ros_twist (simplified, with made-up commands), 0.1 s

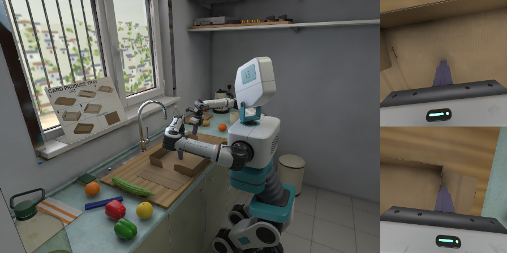R 538 -206 64, 21 -1 -98, -1 -100 0, 0. L 480 61 38, 0 0 -100, -1 -100 0, 0. Base. Camera -258 1123 761, 49 -79 -37, -86 -52 -3

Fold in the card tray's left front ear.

right_twist: {linear: {x: 0.041, y: 0.177, z: 0.000}, angular: {x: 0.00, y: 0.00, z: 0.00}}
right_gripper: {position: 0.000}
left_twist: {linear: {x: 0.000, y: 0.000, z: 0.000}, angular: {x: 0.00, y: 0.00, z: 0.00}}
left_gripper: {position: 0.000}
cmd_vel: {linear: {x: 0.000, y: 0.000}, angular: {z: 0.00}}
